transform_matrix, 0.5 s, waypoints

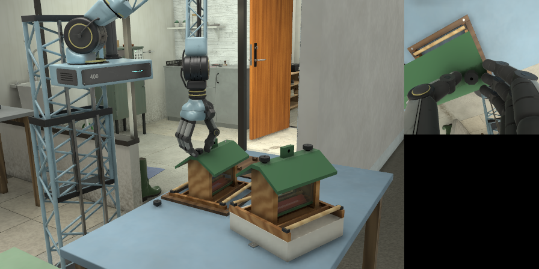R 548 95 200, 1 0 -100, -36 -93 0, 39, tips 0 -32 176, 30 30 178, 0 30 178, -30 30 178. Base. Camera 1483 -933 609, -65 72 -25, 75 66 -3
matrix: 0.933 -0.360 0.006 0.548 -0.360 -0.933 -0.001 0.095 0.006 -0.001 -1.000 0.200; gripper: 0.039; thumb: 0.000 -0.032 0.176; index: 0.030 0.030 0.178; middle: 0.000 0.030 0.178; ring: -0.030 0.030 0.178
base: 0.000 0.000 0.000

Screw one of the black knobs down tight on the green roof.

matrix: 0.813 0.582 0.005 0.548 0.582 -0.813 0.001 0.095 0.005 0.002 -1.000 0.200; gripper: 0.038
base: 0.001 0.000 0.001
